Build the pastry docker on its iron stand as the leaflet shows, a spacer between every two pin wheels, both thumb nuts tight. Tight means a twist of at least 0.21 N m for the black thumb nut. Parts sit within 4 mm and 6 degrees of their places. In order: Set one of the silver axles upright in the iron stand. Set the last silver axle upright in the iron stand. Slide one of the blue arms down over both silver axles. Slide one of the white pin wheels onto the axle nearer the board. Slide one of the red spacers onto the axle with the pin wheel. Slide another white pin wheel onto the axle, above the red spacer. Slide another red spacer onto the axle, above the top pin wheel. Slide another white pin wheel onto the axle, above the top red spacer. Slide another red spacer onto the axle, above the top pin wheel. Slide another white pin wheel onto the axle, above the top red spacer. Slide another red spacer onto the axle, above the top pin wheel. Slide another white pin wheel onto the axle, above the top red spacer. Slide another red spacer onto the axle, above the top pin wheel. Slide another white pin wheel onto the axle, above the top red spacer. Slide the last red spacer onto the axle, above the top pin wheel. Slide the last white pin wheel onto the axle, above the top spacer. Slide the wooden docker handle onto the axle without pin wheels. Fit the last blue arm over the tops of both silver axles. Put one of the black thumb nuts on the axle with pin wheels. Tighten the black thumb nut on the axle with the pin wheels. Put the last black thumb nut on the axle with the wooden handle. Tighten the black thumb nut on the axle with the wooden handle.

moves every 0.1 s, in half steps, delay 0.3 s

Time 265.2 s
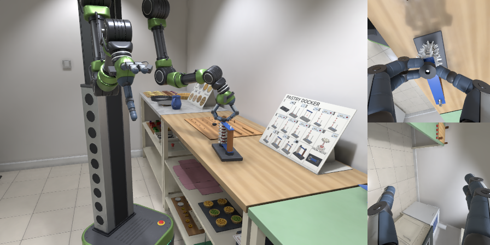C515 R470526418541545421521411460126t500425646i512574647m488574647e419532520 L552582559499600501591501458020t500519629i512483630m488481631e474533625

hold
hold
hold
hold
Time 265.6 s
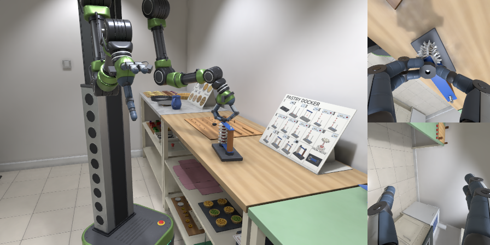C515 R470526418541545421521411460126t500425646i512574647m488574647e419532520 L552582559500600500588500452020t500520629i512484630m488481631e473533627

hold
L497496502
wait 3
L498496504500496500500t500496498m500504499
L500498503500484500500t500499499i500501499m500502499
L500498503501446502500t500501500i500499500m500499500
L498498501501406502500t500502500i500498500m500498500
L498498501500374500500t500503500i500496500m500497500
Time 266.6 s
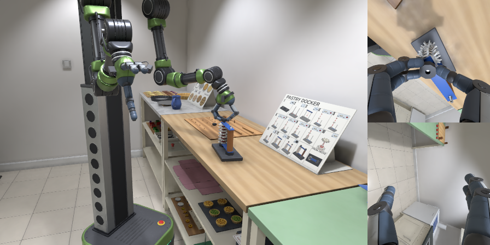C515 R470526418541545421521411460126t500425646i512574647m488574647e419532520 L552582560500600500590500456021t500520630i512483630m488481631e473534627

L498498501499358498500m500497500
L501498502500352497500m500498500
L501498502502350499500
L501498502502350499500
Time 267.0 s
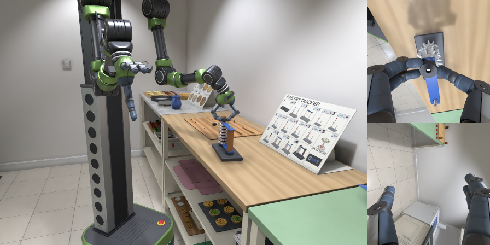C515 R470526418541545421521411460126t500425646i512574647m488574647e419532520 L552582560499600499598502519028t500524630i512480631m488477631e476532622

L501498502502358499500
L500496503502396499500i500498500
L501496504503440500500
hold
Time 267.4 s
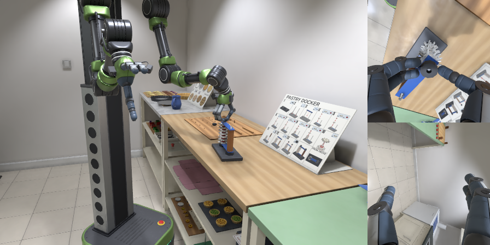C515 R470526418541545421521411460126t500425646i512574647m488574647e419532520 L552582559500600499555501584028t500524630i512479631m488477631e484528612

L498498504
hold
hold
L498500501500546500500t500495500i500505500m500506500
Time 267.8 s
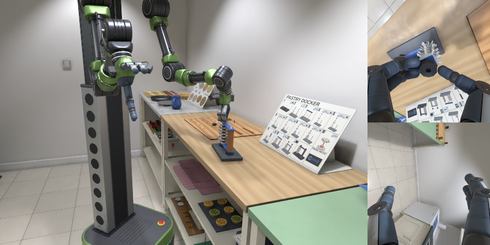C515 R470526418541545421521411460126t500425646i512574647m488574647e419532520 L552581559500600500540500592029t500524630i512477631m488477631e487526608

L500500503500592500500
L498500504500632500500t500495500i500505500m500506500
L498498504500648500500t500499499i500501500m500501499
L498498504499652498500t500496497i500502498m500502498
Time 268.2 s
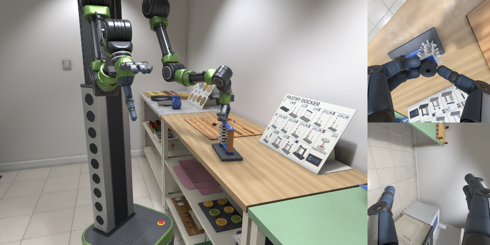C515 R470526418541545421521411460126t500425646i512574647m488574647e419532520 L552582559499600500562501578023t500521630i512481631m488481631e485527610

L500500503499654498500t500493495i500505497m500505497
L501498504498652497500t500491495i500506497m500507497
L502496503498646497500
L502496503496606495500t500492497
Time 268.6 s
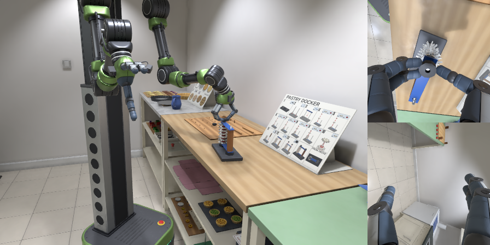C515 R470526418541545421521411460126t500425646i512574647m488574647e419532520 L552582559498600501598502518022t500520629i512481630m488481631e477532620

L503496500496562495500
hold
hold
hold
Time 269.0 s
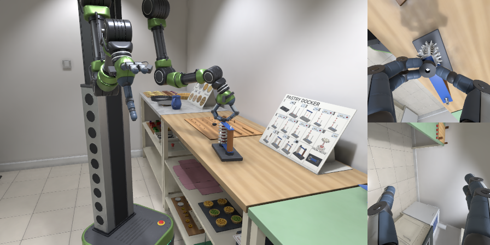C515 R470526418541545421521411460126t500425646i512574647m488574647e419532520 L552582559500600501589501454021t500519629i512481630m488481631e474533626

hold
L500498503498496501500t500496498i500503499m500504499
L500498503498484501500t500500499i500501500m500501500
L498498504498446501500t500502500i500498500m500499500
L497500502500406500500t500503500i500497500m500497500
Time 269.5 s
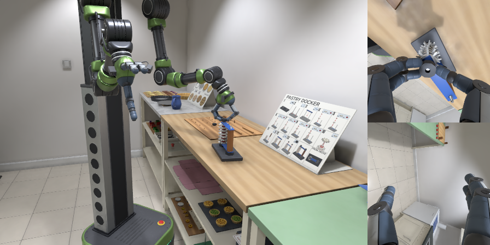C515 R470526418541545421521411460126t500425646i512574647m488574647e419532520 L552582559500600500588500452021t500520629i512481630m488481631e473533627

L497500502500374500500i500497500m500497500
L498498501502358499500
L502498499500352497500
L503498500502350499500
